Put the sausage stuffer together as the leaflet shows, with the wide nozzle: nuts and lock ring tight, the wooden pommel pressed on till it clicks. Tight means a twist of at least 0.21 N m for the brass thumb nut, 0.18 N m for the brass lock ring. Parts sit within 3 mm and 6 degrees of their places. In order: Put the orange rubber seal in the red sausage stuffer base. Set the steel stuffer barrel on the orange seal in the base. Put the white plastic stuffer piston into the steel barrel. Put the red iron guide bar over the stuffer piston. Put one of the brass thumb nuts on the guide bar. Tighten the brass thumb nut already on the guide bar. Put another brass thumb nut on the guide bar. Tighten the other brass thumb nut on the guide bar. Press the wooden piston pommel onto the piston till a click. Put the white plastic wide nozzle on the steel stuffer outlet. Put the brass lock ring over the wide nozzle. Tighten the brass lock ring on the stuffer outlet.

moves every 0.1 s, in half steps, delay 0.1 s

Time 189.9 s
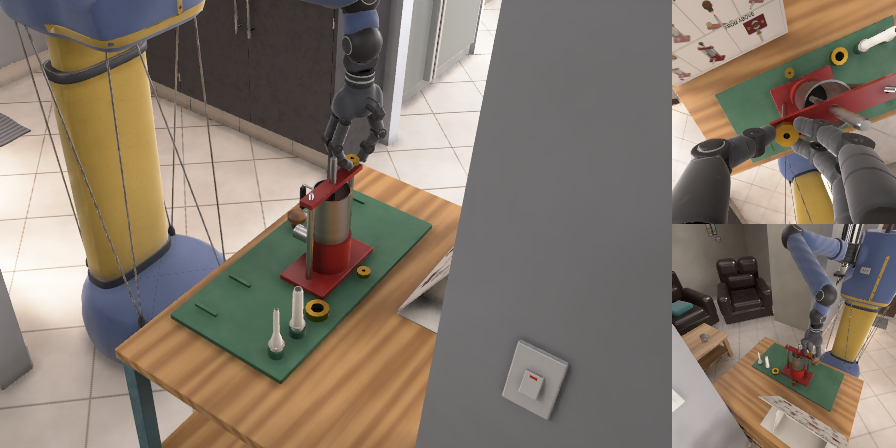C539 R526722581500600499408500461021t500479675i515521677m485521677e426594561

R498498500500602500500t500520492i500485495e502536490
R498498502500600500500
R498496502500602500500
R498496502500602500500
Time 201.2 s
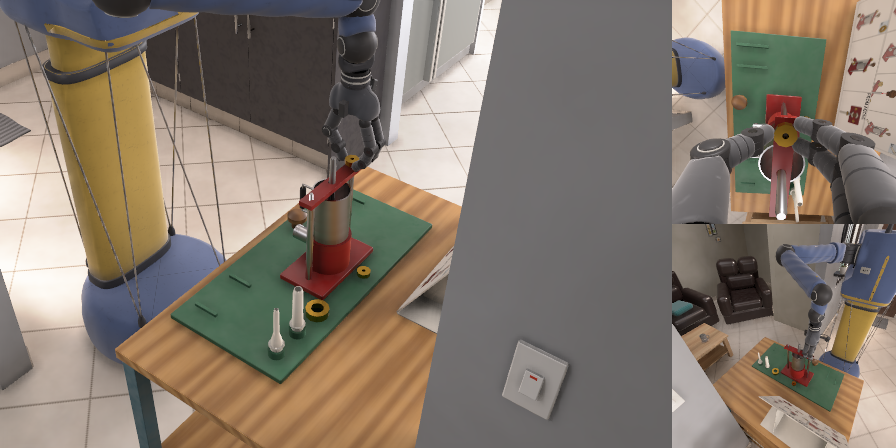C539 R525722581502600501589499455026t500475677i515523678m485523678e420617552

R498496502500404500500m500507500
R498498500500402500500i500504500m500504500
R500496500500400498500e507478507
R500498502500400498500t500499500
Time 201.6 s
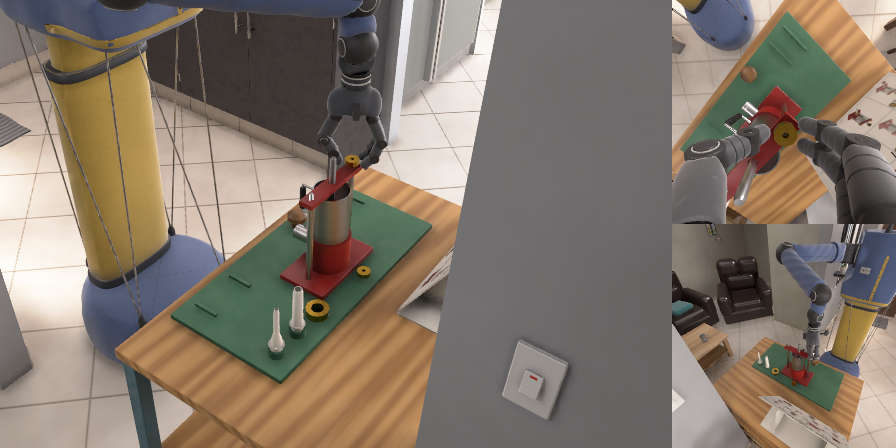C539 R524722580501600503597498524036t500470677i515528678m485529678e420613553

R502496502498400500500
R502496502498404500500e514478513
R502498502500402500500
R500496502500402500500e510474512
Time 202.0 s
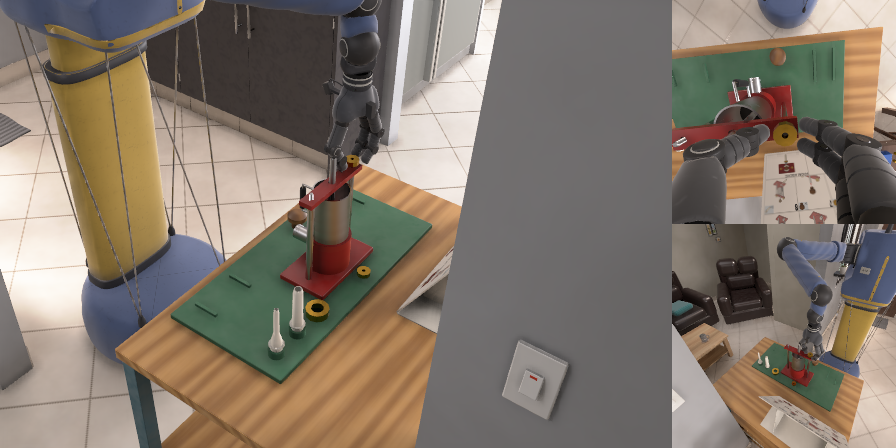C539 R525722580500600503556498583037t500470677i515529678m485529678e422607555

R500498500500400500500
R502496502500398500500
R501496504500400500500e513470517
R501496504500400498500
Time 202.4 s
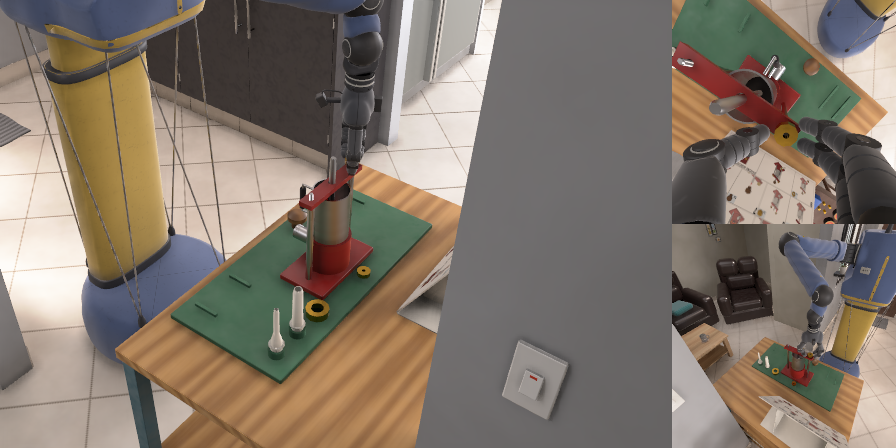C539 R525722580499600502485498599037t500470677i515529678m485529678e425601558

R501496504498398498500
R501498506498398500500e516470521
R501496504500398500500
R501496504500394500500
